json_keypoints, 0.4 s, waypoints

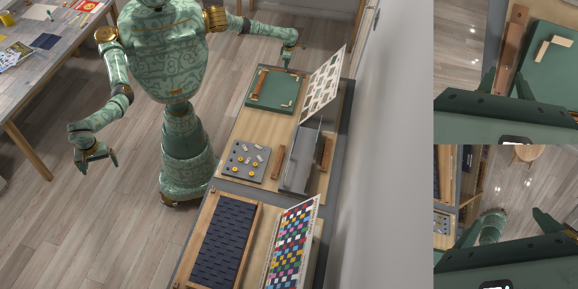R 575 -360 403, 0 1 -100, 0 -100 -1, 110. L -113 691 74, 0 -1 -100, 84 -54 1, 42. Base. Camera 1456 -67 1510, -61 11 -79, 25 97 -6
{"right": {"points": [575.8, -360.6, 522.7, 575.3, -294.8, 403.1, 575.4, -424.8, 402.2]}, "left": {"points": [-113.6, 691.8, 194.4, -87.0, 673.9, 74.6, -139.4, 707.6, 74.2]}, "base": [0.0, 0.0, 0.000]}

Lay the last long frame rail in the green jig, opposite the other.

{"right": {"points": [575.8, -360.6, 522.7, 575.3, -294.8, 403.1, 575.5, -424.8, 402.3]}, "left": {"points": [-113.2, 692.0, 148.4, -87.0, 675.2, 28.4, -139.3, 709.1, 28.4]}, "base": [0.0, 0.1, 0.000]}
